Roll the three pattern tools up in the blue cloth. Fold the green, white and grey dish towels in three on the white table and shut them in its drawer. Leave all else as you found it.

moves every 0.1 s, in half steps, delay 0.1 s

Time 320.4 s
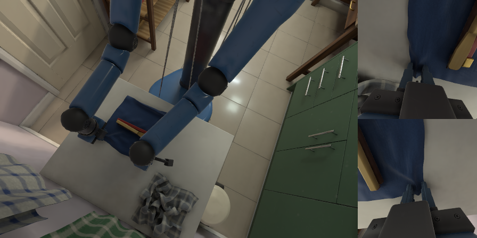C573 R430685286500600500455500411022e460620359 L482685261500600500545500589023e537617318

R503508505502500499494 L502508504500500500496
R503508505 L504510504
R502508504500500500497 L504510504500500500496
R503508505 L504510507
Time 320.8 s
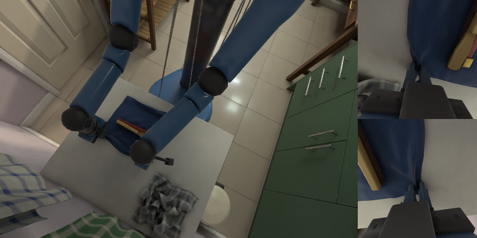C573 R431685286500600500455500411012e461621360 L483685261500600499545501589013e538618318

R503510505502500499497 L503510505502500499497
R503510505502500499500 L504510507
R503510505
R504510507 L504508504
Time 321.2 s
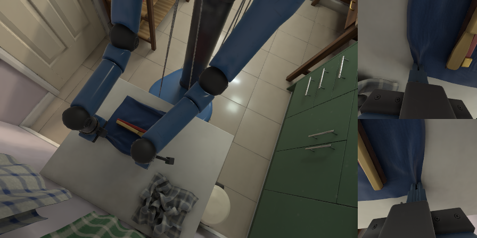C573 R431685287500600500455500411003e461622361 L483685262500600499545501589003e538619319

R504510507502500499495 L505510506
hold
R503508505
L502508504
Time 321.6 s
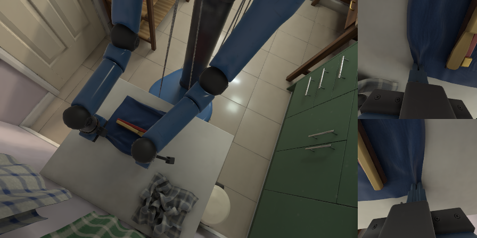C573 R431685287500600499455499411002e461622361 L483685262500600499545501589003e539619320

hold
L502510504
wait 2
R502502504500500500500 L503504505500500500500
R504494507498500501500 L504496507498500501500
